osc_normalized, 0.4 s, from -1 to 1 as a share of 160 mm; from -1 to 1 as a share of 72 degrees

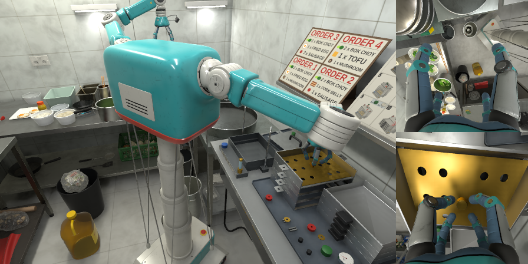R 309 -538 171, 0 0 -100, 22 -98 0, 38, tips 0 -26 123, 26 0 123, 0 26 123, -26 0 124. L 397 416 536, 0 0 -100, 0 -100 0, 126, tips 0 73 123, 73 0 123, 0 -73 123, -73 0 123. Base. Camera -541 -649 746, 65 56 -52, 65 -76 -2

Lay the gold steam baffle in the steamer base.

[-0.006, 0.004, -0.109, 0.000, 0.000, 0.000, 0.38, 0.000, 0.000, 0.000, 0.000, 0.000, 0.000, 0.000, 0.000, 0.000, 0.000, 0.000, 0.000, 0.000, 0.000, 0.000, 0.000, 0.000, 0.000, -1.00, 0.000, 0.000, 0.000, 0.000, 0.000, 0.000, 0.000, 0.000, 0.000, 0.000, 0.000, 0.000, 0.000, 0.000, 0.000]
